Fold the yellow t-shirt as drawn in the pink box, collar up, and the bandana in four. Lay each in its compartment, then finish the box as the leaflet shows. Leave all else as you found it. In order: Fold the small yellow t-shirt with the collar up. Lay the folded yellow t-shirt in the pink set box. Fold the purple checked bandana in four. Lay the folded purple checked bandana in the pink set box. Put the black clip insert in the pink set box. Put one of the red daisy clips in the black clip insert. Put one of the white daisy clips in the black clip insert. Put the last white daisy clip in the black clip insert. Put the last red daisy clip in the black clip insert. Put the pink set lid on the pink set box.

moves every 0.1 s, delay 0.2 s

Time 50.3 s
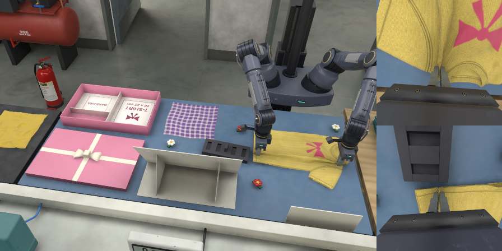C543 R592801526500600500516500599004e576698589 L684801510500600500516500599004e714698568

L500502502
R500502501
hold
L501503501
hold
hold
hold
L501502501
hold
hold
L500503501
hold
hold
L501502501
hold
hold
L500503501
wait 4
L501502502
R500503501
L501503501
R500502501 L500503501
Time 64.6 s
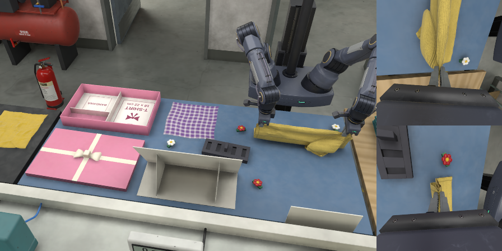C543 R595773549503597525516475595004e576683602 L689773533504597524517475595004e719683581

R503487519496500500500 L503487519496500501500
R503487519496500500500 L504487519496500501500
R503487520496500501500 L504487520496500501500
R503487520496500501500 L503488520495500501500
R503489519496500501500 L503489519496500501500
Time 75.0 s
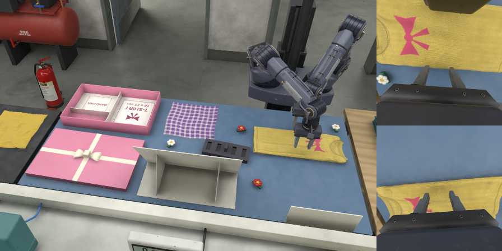C543 R641786523500600501401499516051e597701582 L647786557500600500401500517051e687672596

R501510501 L500510501
R501513501499501499500 L500513501
R500515502e496509495 L501514501
R500515501 L501515500
R501515501 L500515500
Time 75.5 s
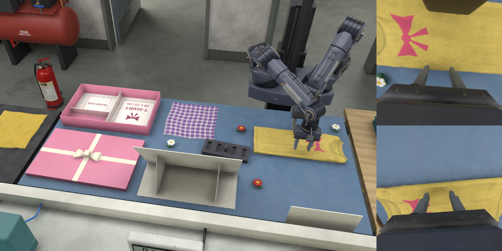C543 R641790523500600500401500517051e597702581 L647790557500600500401500517051e685673594

R501515501 L500514500
R500511501 L500511501
R500508501 L500508501
R500504501500500500497 L500504501500499500497
R500501501500500500496
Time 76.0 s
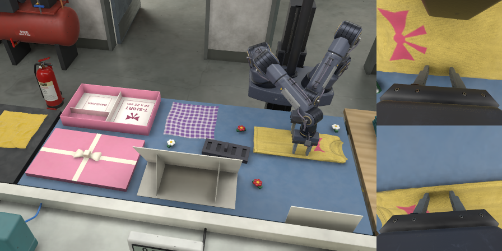C543 R641798524500600500401500517051e596706579 L647797557500600500401500517051e682677591

R500499501500500500509
hold
hold
hold
hold
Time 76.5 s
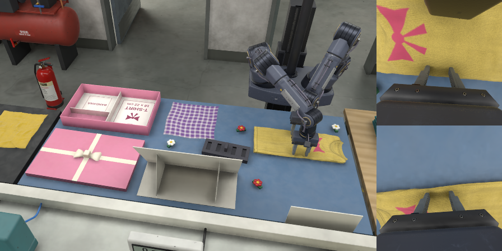C543 R641799524501600500401501517047e596707579 L647799557500600500401500516048e681677590

L500499501500500500503
hold
hold
R500500501 L500500501
R500502501 L500502501
R500503501 L501503501500500500497
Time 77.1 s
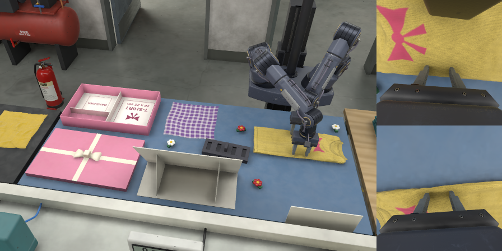C543 R641799524500600500401500517050e596707579 L647798557500600500401500516051e681677590

R500503501 L501503500
R500503501 L500503501
R500503501 L500503501
R500503501500500500494 L500503501500500500496
hold
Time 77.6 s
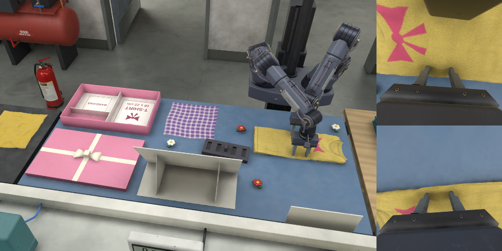C543 R641800524501600500401501517050e596708579 L647800557500600500401500516048e680678589

R500503501 L500503501
hold
L501502501
hold
R500503501500500500496 L501502501500500500495
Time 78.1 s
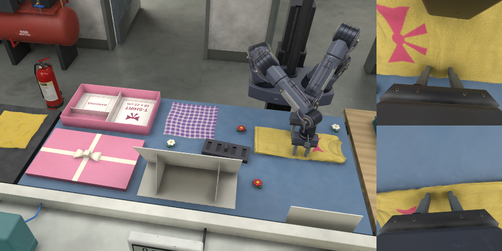C543 R641800524501600500401501517044e596708579 L647800557500600500401500516044e680678589

hold
R500502501
hold
hold
R500503501
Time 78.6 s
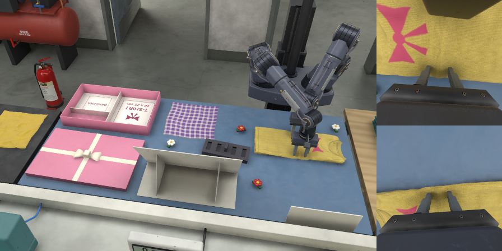C543 R641800524501600500401501517040e596708579 L647800557500600500401500516040e680678589

R500503501500500500494 L500503501500500500495
hold
L501502501
hold
hold
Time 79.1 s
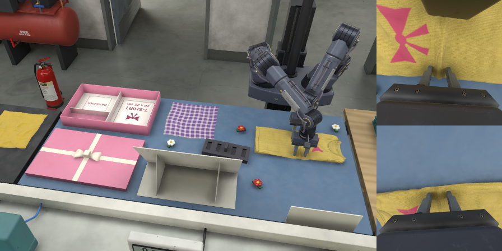C543 R641800523501600500402501517035e596708579 L647800557500600500401500516035e680678589

hold
R500502501500500500496 L501503501500500500496
hold
L501502501
R500503502
R500503502500500500495 L500503501500500500494
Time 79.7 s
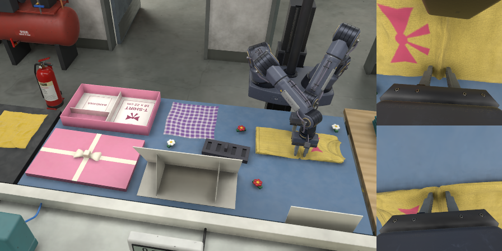C543 R641800523501600500402501517031e596708579 L647800557500600500401500516031e680678589

hold
hold
L501502502
R500503501500500500494 L501502502500500500496
hold
hold
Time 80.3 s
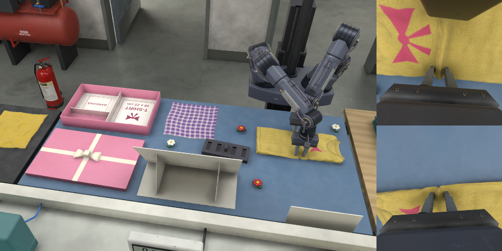C543 R641800524501600500402501517027e596708579 L647800557500600500401500516025e680678589

R499502501 L500503501
R499502501500500500496 L500503501500500500494
R500503501
L501502502
hold
R500503501500500500494 L501502501501500500496
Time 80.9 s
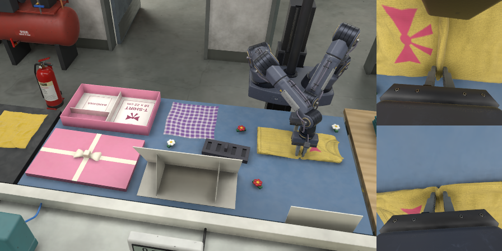C543 R641800523501600499402501517018e596708579 L646800557500600499401500517017e680678589

L501503501
hold
hold
R500502501500500500494 L501502501500500500493
R500503502500500501494 L501502501500500500493
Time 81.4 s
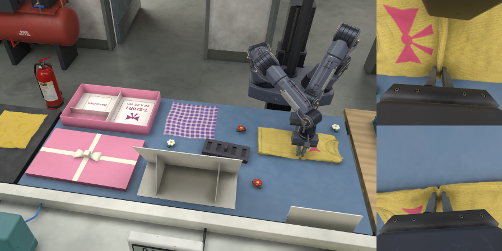C543 R641800523501600499402501517013e596708579 L647800557500600500401500517013e680678589

hold
hold
L501503502
hold
hold
L501502501
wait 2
L501503502
hold
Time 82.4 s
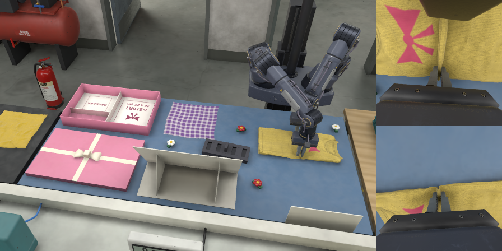C543 R641800523500600499402500517008e597707579 L647800557499600500401499517008e680678589

hold
hold
hold
hold
L501502501
hold
L501503501
hold
hold
hold
hold
hold
L501502502
hold
L501503501
hold
hold
hold
hold
hold
hold
hold
L501502502
hold
hold
L501503501
hold
hold
hold
hold
hold
hold
L501502502
hold
L501503501
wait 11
L501502502
R500499501501500500500 L501498502
R500494501 L501493501500500499500
R500487501 L501486501
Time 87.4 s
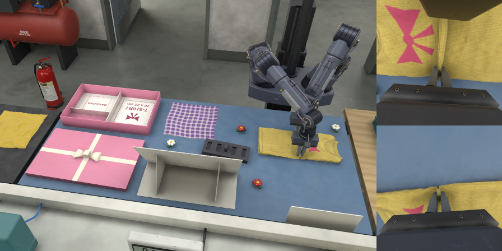C543 R641800523500600499402500517008e597707579 L647800557499600500401499517008e680678589

R500480501500499499500 L501480501
R500476501 L501476502
R499476501 L500475502
R500475501 L500475501
R500475501 L500475500
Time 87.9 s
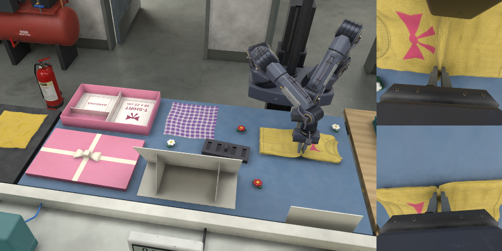C543 R641793524501600500401501516008e596704580 L647793557500600500401500517008e683674593

R500474501 L500474501
R500474501 L500474501
R501473501 L500473501
R501473501 L501474501
R500473501 L501474501
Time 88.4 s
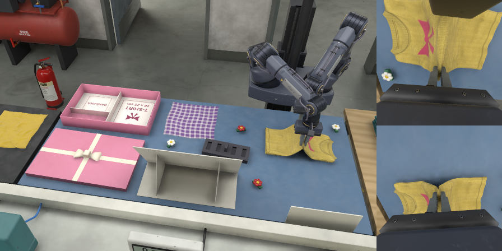C543 R641780524501600500401501517008e595699584 L647780557500600500401500517008e689669599

R500474501 L500474501
R500475500 L500474501
R500474501 L500474501
R500474501 L500475501
R500475501 L500476501
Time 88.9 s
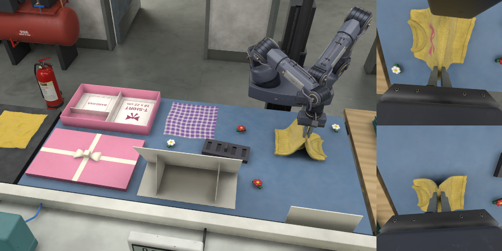C543 R641767523501600500401501517008e596694586 L647767557500600500401500517008e694666604

R500477501 L500477501
R500477501 L500477501
R500479501 L500479502
R500480501 L500479501
R499480501500501501500 L500481501500502500500
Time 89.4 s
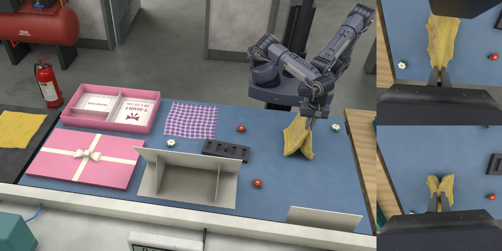C543 R641755523501600500401501517008e597691589 L647755557500600500401500517008e698664608

R497482502500504501500 L501482500500504500500
R494483502500508500500 L504484500500508500500
R491484503500513500500 L506484498500512500500
R488486503500516500500 L506486498500515500500
R488487504500516500500 L506487497500517500500
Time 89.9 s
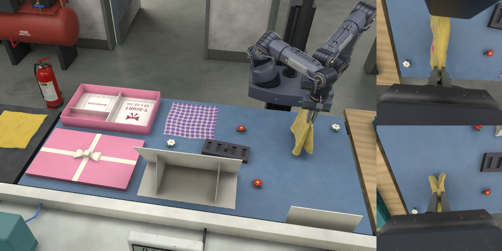C543 R640745524500600500402500522008e598688590 L648745557500600500403500522008e701663610

R488488504500516500500 L506488497500516500500
R490489504500515500500 L506489497500515499500
R491490504500514500500 L505490497499514500500
R491490505500514500500 L504490497500514500500
R491491506500514500500 L505491496500514500500
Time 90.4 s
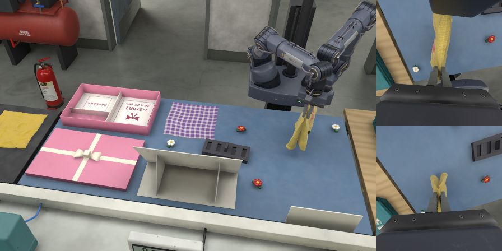C543 R634739525501600500412500548008e596685594 L651739555500600500412500548008e704663610

R491491506500514500500 L504492496500514500500
R491491506500514500500 L504491495500514500500
R492491506500513500500 L503491495500513500500
R492492507500514500500 L503492494500514500500
R492492507500514500500 L503492495499514500500
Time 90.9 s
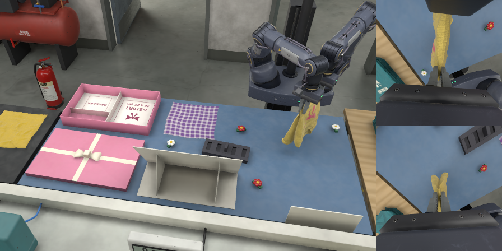C543 R630735527501600500426500568008e594682597 L653734552500600500427500568008e706663609

R492491507500514500500 L503492495499514500500
R493491507500514500500 L503491495500514500500
R493491508500513500500 L502492494500514500500
R494491508500514500500 L502491493500514500500
R494492508500514500500 L501492493500514500500
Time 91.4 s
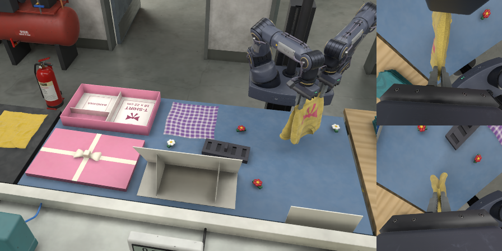C543 R626731530501600500445501584008e592679601 L654730549500600500445500584008e707663607

R495494508500514500500 L501494493500514500500
R495497509501514500500 L501497493500514500500
R495498509500514500500 L500499493500513500500
R495499508500513500500 L499499493499513500500
R495499508500514500500 L500499493499514500500
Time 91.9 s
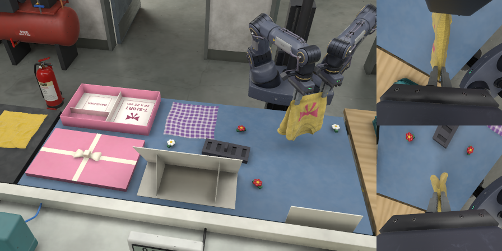C543 R623728534501600500467500594008e590675605 L655727545500600500468500595007e706665604

R496500509500514500500 L500499493500514500500
R497499509500514500500 L499499493500514500500
R498499509500513500500 L498500493500514500500
R498499509500513500500 L498500492500514500500
R498499509500513500500 L498500493500513500500
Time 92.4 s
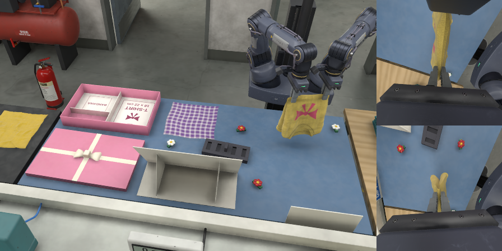C543 R620728538501600500491500600008e589673610 L654727541500600500491500600007e705666601

R498499508500513500500 L497499494499512500500
R499499507500510500500 L498499495499510500500
R500499505500507500500 L499499496500507500500
R500500503500504500500 L500499499500504500500
hold
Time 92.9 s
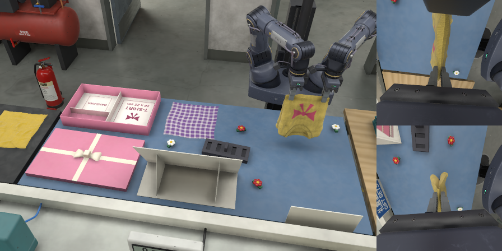C543 R619728541501600499513500599008e588670614 L653727537500600499513501599007e704668598

hold
L500499501
hold
hold
hold
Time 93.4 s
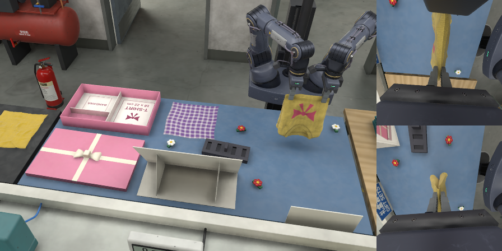C543 R619728542501600500517500599008e588670614 L653727536500600499517501599007e704669597

hold
hold
hold
hold
hold
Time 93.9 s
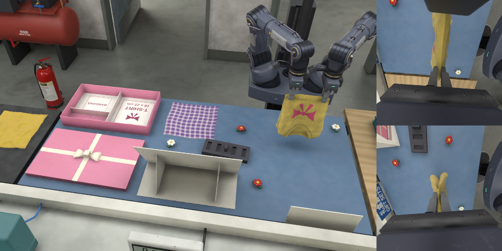C543 R619728542501600500516500599008e588670614 L653727536500600499517501599007e704669597

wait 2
B500499500
B500496500
B499490500
B499483500
B499477500
B499472500
B498467500
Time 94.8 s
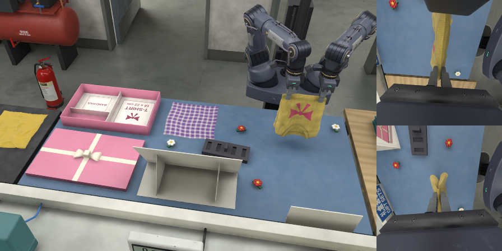C543 R615728543501600500516500599008e584670615 L649727537500600499517501599007e700669598

B498461500
B498456500
B498451500
B497447500
B497442500
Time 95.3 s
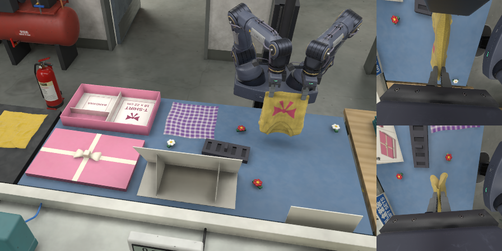C543 R596728547501600500516500599008e567670619 L630727541500600499517501599007e683669601

B497438500
B497436500
B496432500
B496428500
B496425500
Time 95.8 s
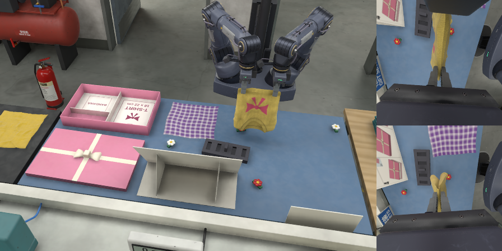C543 R566728553501600500516500599008e538670625 L600727548500600499517501599007e654669608

B496425500
B496421500
B496420499
B496421499
R501499501 B496420500
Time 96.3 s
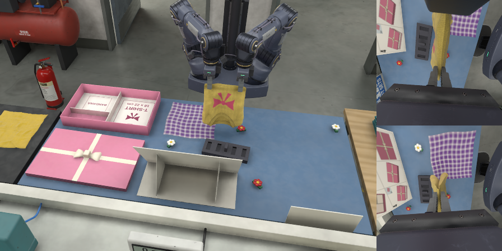C543 R528728562501600500516500599008e500670633 L562727556500600499517501599007e616669616

B496423500
B496421500
B496425500
B496424500
B496426500
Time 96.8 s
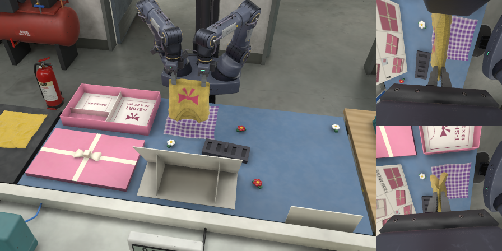C543 R489728570501600500517500599008e461670642 L522727565500600499517501599007e577669624

B496429500
B497433500
B497437500
B497439500
B497444500
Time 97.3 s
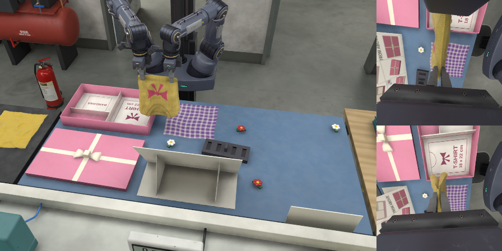C543 R453728578501600499517500599008e425670650 L487727572500600499517501599007e541669632

B497448499
B497453500
B498459500
B498464500
B499469500
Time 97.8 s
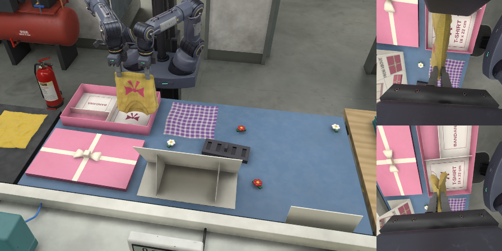C543 R426728584501600499517500599008e397670656 L460727578500600499517501599007e513669638

B499474500
B499480500
B499487500
B499493500
hold
